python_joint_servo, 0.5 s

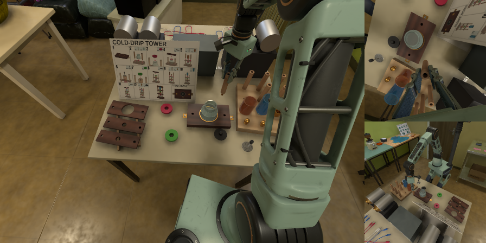R joints -22 32 -9 91 5 58 46, 542 136 199, 0 -1 -100, 56 83 -1, 21. Torso joints 315. Base. Camera -16 157 696, 49 16 -86, 32 -95 0
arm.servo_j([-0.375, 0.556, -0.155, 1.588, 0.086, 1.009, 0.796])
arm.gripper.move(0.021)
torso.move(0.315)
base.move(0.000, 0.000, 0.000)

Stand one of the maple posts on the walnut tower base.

arm.servo_j([-0.584, 0.484, -0.140, 1.712, 0.083, 0.954, 1.084])
arm.gripper.move(0.000)
